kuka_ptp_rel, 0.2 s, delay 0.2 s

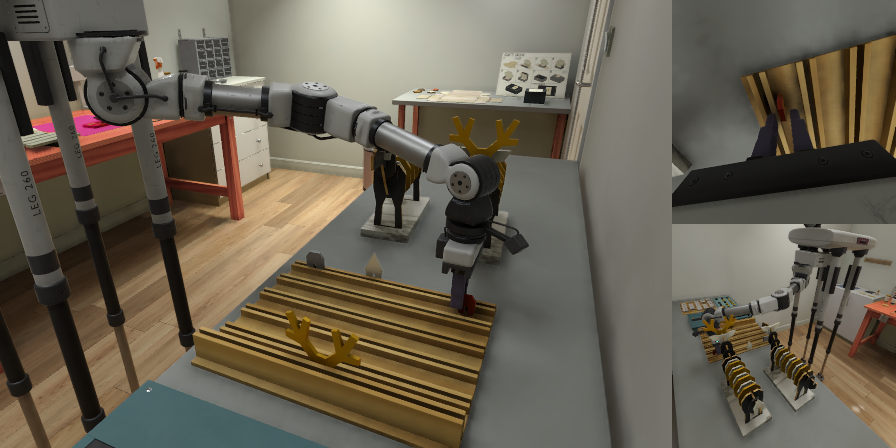R joints -37 84 100 61 90 79 -22, 880 67 38, -1 -1 -100, -6 -100 1, 19. Torso joints 675. Base. Camera 955 -640 493, -37 83 -41, 92 40 -2

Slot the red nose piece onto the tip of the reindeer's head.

GRIP(0.0)
